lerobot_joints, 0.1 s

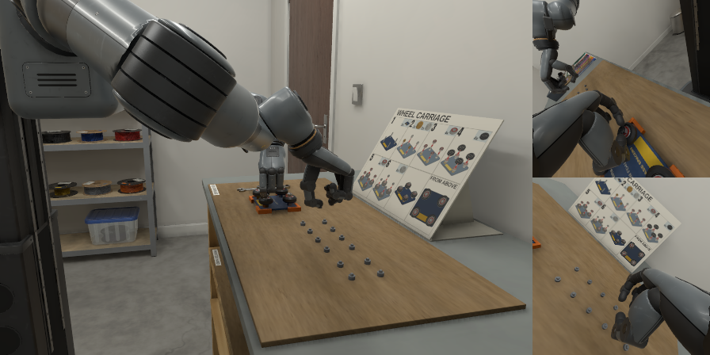R joints 38 60 -69 124 20 -63 73, 510 -108 998, 0 0 -100, 98 19 0, 8, tips 17 29 108, 25 64 109, 6 43 75, -13 40 66. L joints 35 67 -58 114 97 -55 -60, 440 157 948, 1 1 -100, 17 99 1, 6, tips 16 -30 107, 25 -60 109, 6 -45 65, -13 -42 57. Torso joints 809. Base. Camera 243 -835 1243, 19 95 -23, 98 -19 0
{"right_j1.pos": 38.4, "right_j2.pos": 60.4, "right_j3.pos": -69.5, "right_j4.pos": 123.7, "right_j5.pos": 20.3, "right_j6.pos": -63.1, "right_j7.pos": 72.7, "right_grip.pos": 9, "right_thumb_x.pos": 17.3, "right_thumb_y.pos": 28.8, "right_thumb_z.pos": 107.9, "right_index_x.pos": 25.5, "right_index_y.pos": 63.7, "right_index_z.pos": 109.2, "right_middle_x.pos": 5.6, "right_middle_y.pos": 43.5, "right_middle_z.pos": 74.6, "right_ring_x.pos": -13.1, "right_ring_y.pos": 40.3, "right_ring_z.pos": 66.4, "left_j1.pos": 35.3, "left_j2.pos": 66.6, "left_j3.pos": -57.7, "left_j4.pos": 113.7, "left_j5.pos": 97.1, "left_j6.pos": -54.6, "left_j7.pos": -60.4, "left_grip.pos": 6, "left_thumb_x.pos": 16.3, "left_thumb_y.pos": -29.7, "left_thumb_z.pos": 107.1, "left_index_x.pos": 25.1, "left_index_y.pos": -60.0, "left_index_z.pos": 109.2, "left_middle_x.pos": 5.6, "left_middle_y.pos": -44.8, "left_middle_z.pos": 64.9, "left_ring_x.pos": -13.5, "left_ring_y.pos": -42.1, "left_ring_z.pos": 57.3, "t1.pos": 808.7, "forward.pos": 0.0, "left.pos": 0.0, "turn_left.pos": 0.0}

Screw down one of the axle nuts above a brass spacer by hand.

{"right_j1.pos": 38.5, "right_j2.pos": 60.4, "right_j3.pos": -69.5, "right_j4.pos": 123.7, "right_j5.pos": 20.2, "right_j6.pos": -63.2, "right_j7.pos": 72.7, "right_grip.pos": 9, "right_thumb_x.pos": 16.6, "right_thumb_y.pos": 28.1, "right_thumb_z.pos": 108.0, "right_index_x.pos": 24.9, "right_index_y.pos": 63.8, "right_index_z.pos": 109.1, "right_middle_x.pos": 5.6, "right_middle_y.pos": 43.5, "right_middle_z.pos": 74.7, "right_ring_x.pos": -13.2, "right_ring_y.pos": 40.3, "right_ring_z.pos": 66.5, "left_j1.pos": 28.2, "left_j2.pos": 72.2, "left_j3.pos": -58.0, "left_j4.pos": 122.4, "left_j5.pos": 77.5, "left_j6.pos": -39.0, "left_j7.pos": -27.9, "left_grip.pos": 6, "left_thumb_x.pos": 16.7, "left_thumb_y.pos": -30.3, "left_thumb_z.pos": 107.6, "left_index_x.pos": 25.0, "left_index_y.pos": -61.3, "left_index_z.pos": 109.2, "left_middle_x.pos": 5.6, "left_middle_y.pos": -43.7, "left_middle_z.pos": 72.1, "left_ring_x.pos": -13.5, "left_ring_y.pos": -40.5, "left_ring_z.pos": 63.0, "t1.pos": 808.6, "forward.pos": -0.1, "left.pos": 0.0, "turn_left.pos": 0.0}
